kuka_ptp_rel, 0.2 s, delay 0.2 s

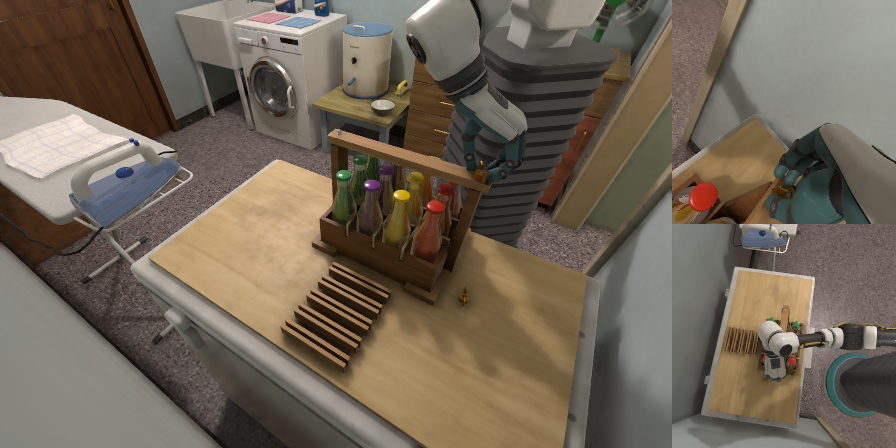R joints 53 37 65 64 -110 -65, 534 -428 1110, 0 0 -100, 42 91 0, 18, tips 15 31 125, 21 64 125, 4 64 126, -12 62 122, -28 66 110. Torso joints 448. Base. Camera 957 -716 1425, -71 7 -70, 12 99 -3

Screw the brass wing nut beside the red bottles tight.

GRIP(7.1)
SET_thumb({thumb_x 0.0, thumb_y 2.8, thumb_z 0.0})
SET_index({index_x 0.0, index_y -3.0, index_z 0.0})
SET_ring({ring_x 0.0, ring_y -2.0, ring_z -0.5})
SET_little({little_x 0.1, little_y -3.9, little_z 0.0})
